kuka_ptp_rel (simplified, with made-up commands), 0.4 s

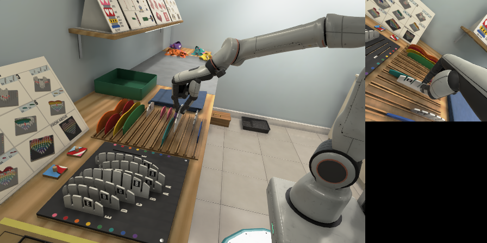R joints 27 -4 117 24 38 -58, 581 -162 931, 9 1 -100, 100 -2 9, 0, tips 22 56 177, 24 75 178, 9 63 91, -14 59 81, -31 59 73. Torso joints 354. Base. Camera 407 641 1302, 17 -87 -46, -96 -25 12

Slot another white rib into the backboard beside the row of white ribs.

PTP_REL {A1 -1.01, A2 1.02, A3 -7.33, A4 -1.18, A5 12.64, A6 -11.20}
SET_middle({middle_x 0.1, middle_y 1.1, middle_z -1.1})
SET_ring({ring_x -0.2, ring_y 1.4, ring_z -0.7})
SET_little({little_x -0.4, little_y 0.9, little_z -0.5})
